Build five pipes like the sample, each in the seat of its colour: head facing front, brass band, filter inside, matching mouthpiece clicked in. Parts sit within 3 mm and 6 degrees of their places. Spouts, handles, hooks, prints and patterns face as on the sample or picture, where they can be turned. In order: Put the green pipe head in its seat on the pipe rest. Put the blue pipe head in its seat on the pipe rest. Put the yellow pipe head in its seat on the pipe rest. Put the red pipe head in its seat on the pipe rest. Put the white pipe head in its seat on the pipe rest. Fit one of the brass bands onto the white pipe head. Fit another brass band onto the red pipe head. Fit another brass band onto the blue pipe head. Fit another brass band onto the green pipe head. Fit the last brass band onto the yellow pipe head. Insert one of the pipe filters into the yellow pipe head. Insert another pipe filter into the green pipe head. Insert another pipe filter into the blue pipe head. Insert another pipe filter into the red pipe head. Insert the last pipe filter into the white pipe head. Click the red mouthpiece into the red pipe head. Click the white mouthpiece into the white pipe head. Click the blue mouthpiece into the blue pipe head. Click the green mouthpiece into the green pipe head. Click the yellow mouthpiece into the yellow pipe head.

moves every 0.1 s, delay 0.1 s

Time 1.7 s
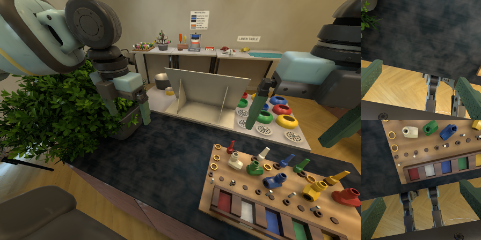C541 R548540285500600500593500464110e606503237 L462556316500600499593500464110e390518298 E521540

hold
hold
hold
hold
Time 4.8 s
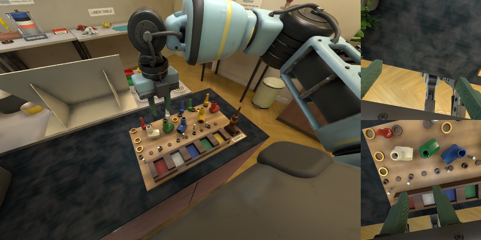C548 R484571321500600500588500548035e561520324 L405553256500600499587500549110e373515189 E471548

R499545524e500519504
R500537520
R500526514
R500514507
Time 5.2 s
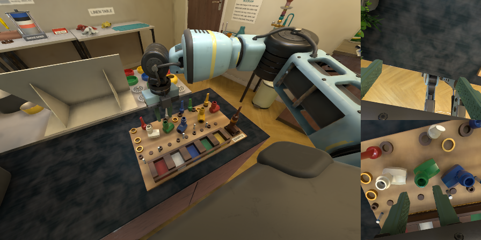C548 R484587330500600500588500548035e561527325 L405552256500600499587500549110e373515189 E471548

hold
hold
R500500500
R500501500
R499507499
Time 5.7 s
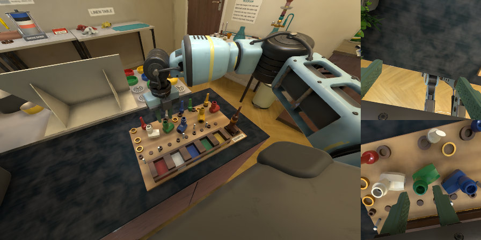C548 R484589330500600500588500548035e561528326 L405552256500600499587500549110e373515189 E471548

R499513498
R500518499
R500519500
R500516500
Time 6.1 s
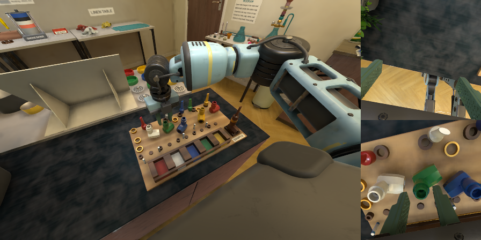C548 R484595330500600500588500548035e560532326 L405552256500600499587500549110e373515189 E471548

R500512500
R500506500
hold
hold
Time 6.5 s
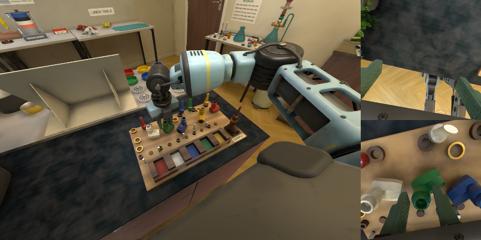C548 R484599330500600500588500548035e560533326 L405552256500600499587500549110e373515189 E471548

R500500500500500500465
hold
hold
hold
R500498500
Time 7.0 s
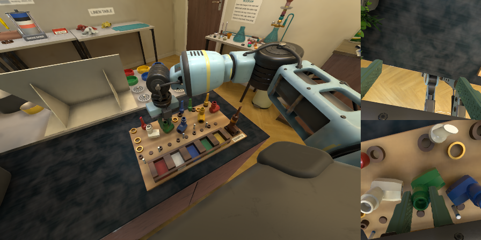C548 R484599330500600500588500548025e560533326 L405552256500600499587500549110e373515189 E471548

R500486500
R501472500500501500500
R506463498500508500500
R512460495500517499500e512477498
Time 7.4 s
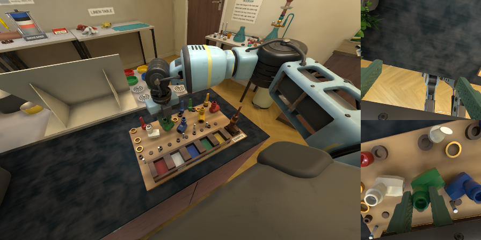C548 R484591330499600500589500547025e562529326 L405552256501600499587500549110e373515189 E471548

R518464492500525499500e517476496
R522472491500530500500
R525483490500533500500
R526490489500536500500
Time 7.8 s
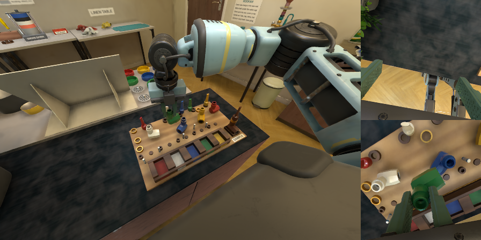C548 R492577326500600501600500509025e571521324 L405553256501600499587500549110e373515189 E471548

R527498489500537500500
R527504489500537500500e526498495
R527509489500537500500e527499494
R527512489499537500500e526503494
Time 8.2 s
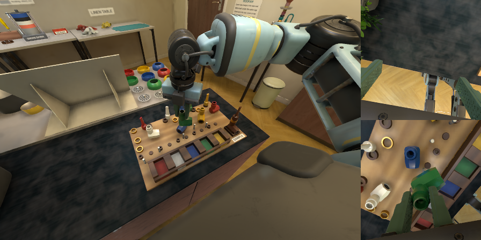C548 R504577322500600501589500455025e583521322 L405553256501600499587500549110e373515189 E471548

R527514489499537500500e525507494
R526515490500536500500e525506493
R526517490500535500500e523506492
R525516490500535500500
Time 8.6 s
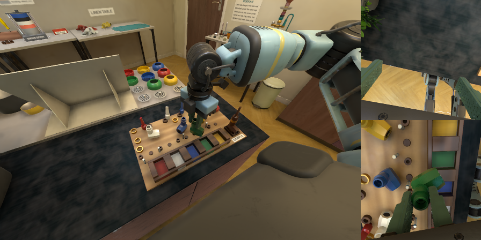C548 R516583317500600500553500415025e594523319 L405553256501600499587500549110e373515189 E471548

R521511491500529499500
R516507493500521499500
R509504496500512500500
hold
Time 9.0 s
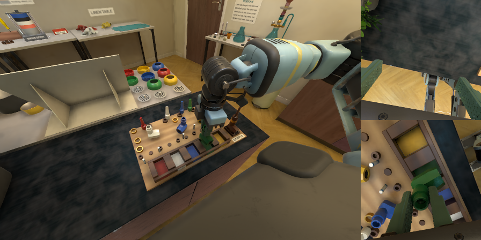C548 R524588313500600500517500401025e601526316 L405553256501600499587500549110e373515189 E471548

hold
hold
R500502501
R500505501500501500500
R501508500
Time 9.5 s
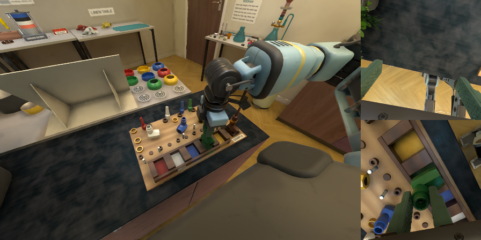C548 R524589314500600500515500401025e601526316 L405553256500600499587500549110e373515189 E471548

R500510500
R500512500
R500511500
R500509500
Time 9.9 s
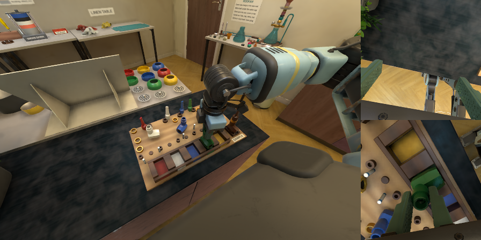C548 R524594314500600500514500401025e601529317 L405553256500600499587500549110e373515189 E471548

R500506500
R500503500
hold
hold
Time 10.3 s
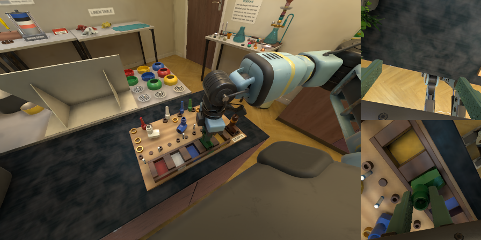C548 R524596314500600500514500401025e601529317 L405553256500600499587500549110e373515189 E471548

R500501500500500500510
hold
hold
hold
R500492500
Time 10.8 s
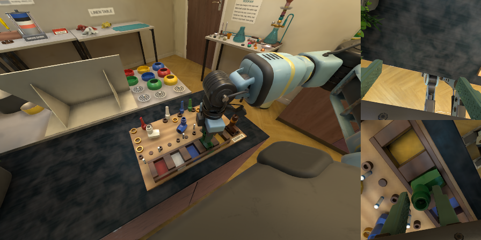C548 R524596314500600500514500401035e601529317 L405553256500600499587500549110e373515189 E471548

R500479500
R497470503500499500500e499485498
R491467509500498500500
R483478518500496500500
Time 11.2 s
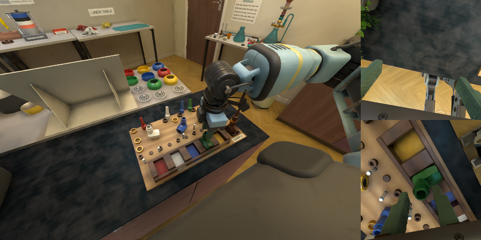C548 R524588314500600500515500401035e601526316 L405553256500600499587500549110e373515189 E471548

R474497528500493500500
R469512533500492500500
R468519534500492500500e465505513
R471518530500493500500e469503510
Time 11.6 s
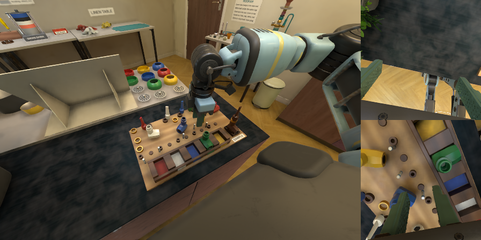C548 R512586326500600500525500403035e587524322 L405552256500600499587500549110e373515189 E471548

R477514524501494500500
R485509516501496501500
R494504507
hold
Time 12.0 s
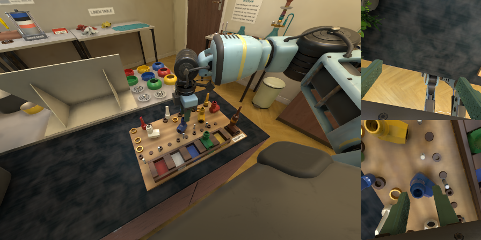C548 R504590335500600500532500405035e579526324 L405552256500600499587500549110e373515189 E471548

R500500500
hold
R500502500
R500506500
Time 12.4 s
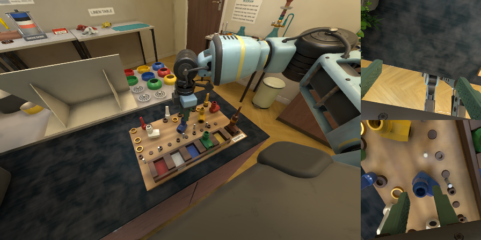C548 R504591336499600500532501405035e579526324 L405552256500600499587500549110e373515189 E471548

R500511500
R500516500
R500517500
R500514500
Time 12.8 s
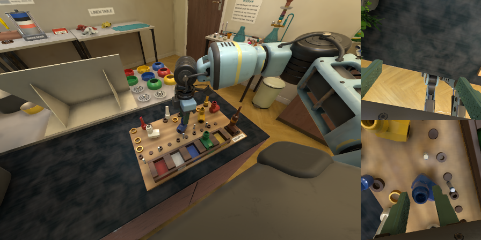C548 R503597336499600500532501405035e579529324 L405552256500600499587500549110e373515189 E471548

R500508500
hold
hold
hold
R500500500500499500465
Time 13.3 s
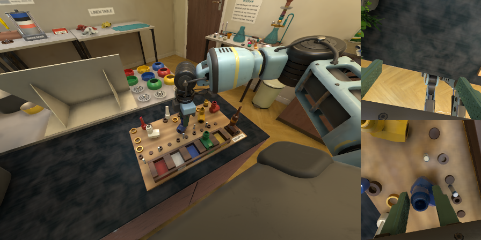C548 R503599336499600500532501405035e579530324 L405552256500600499587500549110e373515189 E471548

hold
hold
hold
R500493501
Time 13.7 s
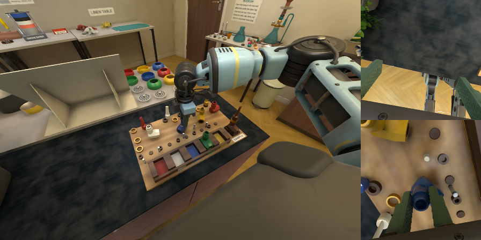C548 R503599336499600500533501406025e579530324 L405552256500600499587500549110e373515189 E471548

R500481501
R500470497500497500500
R502464490500491499500e505481496
R504470481500481499500
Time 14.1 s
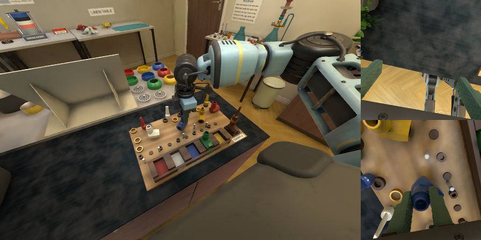C548 R504590335499600501536501407025e580525323 L405552256500600499587500549110e373515189 E471548

R506484472500472500500
R507498467499467500500
R508505466499466500500
R508508466500466500500e506500498
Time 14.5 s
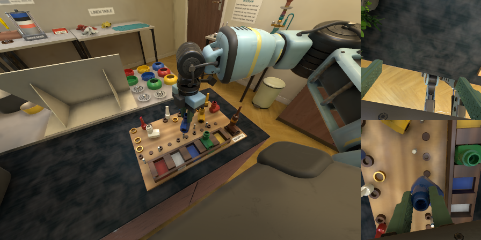C548 R506584322500600501572501431025e584524322 L405552256500600499587500549110e373515189 E471548

R508509465500466500500e504501499
R506507469500469499500e502504501
R505505476499476500500e499502500
R504504484499484500500
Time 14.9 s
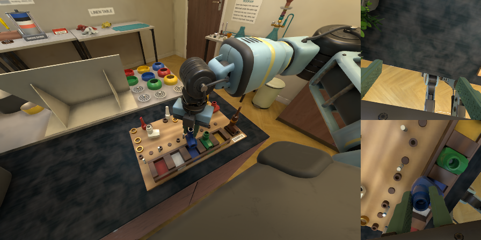C548 R509588309500600501596500472025e585525322 L405553256500600499587500549110e373515190 E471548

hold
R500500499
hold
hold
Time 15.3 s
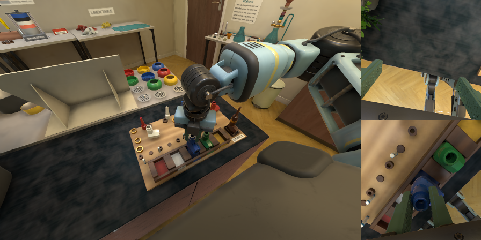C548 R510589306499600500598501481025e585525322 L405553256500600499587500549110e373515189 E471548

R500502500500499500500
R500505501
R500508501
R500511500
R500512500
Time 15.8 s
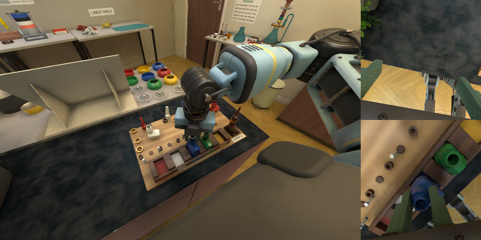C548 R510591306500600500598500482025e585527323 L405553256500600499587500549110e373515189 E471548

R500511500
R500509500
R500506500
R500503500
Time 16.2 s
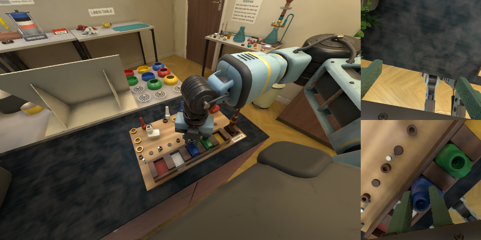C548 R510596306499600500598501482025e585529323 L405553256500600499587500549110e373515189 E471548

hold
hold
R500501500500500500511
hold
hold
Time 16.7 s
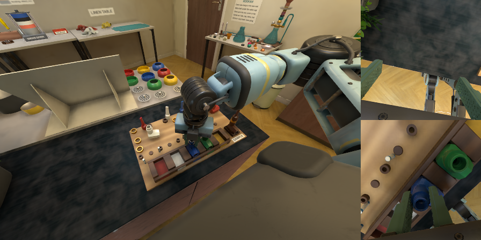C548 R510596306499600500598501482033e585529323 L405553256500600499587500549110e373515189 E471548

hold
R500492500
R500478500
R503470509
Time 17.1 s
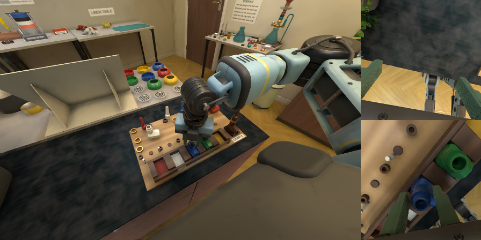C548 R510594306500600500598500482036e585527323 L405553256500600499587500549110e373515189 E471548

R508470525
R513480539e517494493
R516495545e517498493
R516506548e514504495
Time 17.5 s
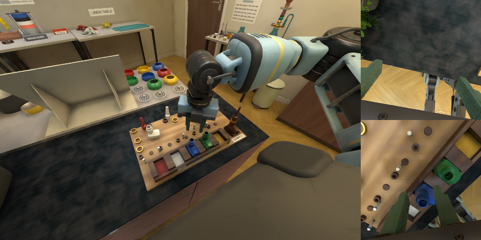C548 R514584318499600500598501482036e592525320 L405553256500600499587500549110e373516190 E471548

R516512547500501499500
R516513548
R517515547
R515512543
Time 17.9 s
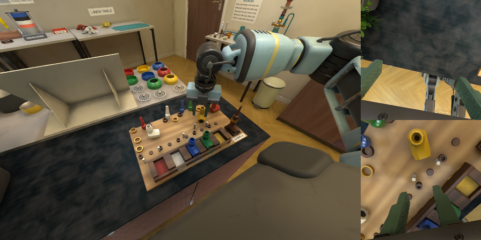C548 R521587339500600500598500481036e596528319 L405551256500600499587500549110e373515189 E471548

R512508534
R508504522
R503501510
hold
